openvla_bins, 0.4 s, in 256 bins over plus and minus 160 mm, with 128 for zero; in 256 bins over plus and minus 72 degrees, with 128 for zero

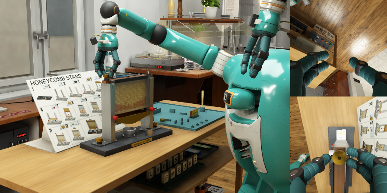R -145 -88 1413, -5 100 6, -77 -8 64, 29, tips 0 -23 145, 12 23 146, -12 22 146. L 266 -66 935, -27 95 17, -3 16 -99, 38, tips 0 28 146, 12 -27 146, -12 -27 147. Base. Camera 480, 0 -98 -19

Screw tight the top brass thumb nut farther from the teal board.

128 128 129 133 41 122 46 128 131 128 128 125 128 128 125 128 128 128 128 128 128 128 77 128 128 128 128 128 128 128 128 128 128 128 128
